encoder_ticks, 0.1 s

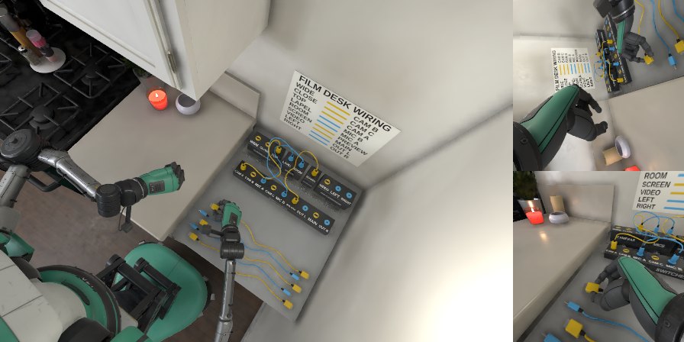R joints 16 39 -20 113 55 -53 31, 495 -111 54, 0 60 -80, 99 12 9, 6, tips 16 32 124, 15 61 126, 7 45 63, -10 42 56, -22 42 51. L joints 85 36 -72 127 36 -88 10, 478 36 252, 61 41 -68, -54 84 1, 10, tips 15 -30 124, 15 -65 125, 7 -44 74, -10 -40 66, -21 -39 59. Torso joints 288. Base. Camera 352 -287 1028, 34 13 -93, 56 -82 8
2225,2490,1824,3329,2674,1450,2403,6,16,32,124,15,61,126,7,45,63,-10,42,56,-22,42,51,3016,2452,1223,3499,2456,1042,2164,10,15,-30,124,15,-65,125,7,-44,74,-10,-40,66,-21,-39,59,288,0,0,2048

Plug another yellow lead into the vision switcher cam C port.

2282,2514,1806,3313,2711,1442,2302,0,17,46,120,18,47,121,7,44,63,-10,43,56,-21,42,51,3015,2452,1223,3498,2456,1042,2164,10,15,-30,124,15,-65,125,6,-44,74,-10,-41,65,-21,-39,59,289,0,0,2048
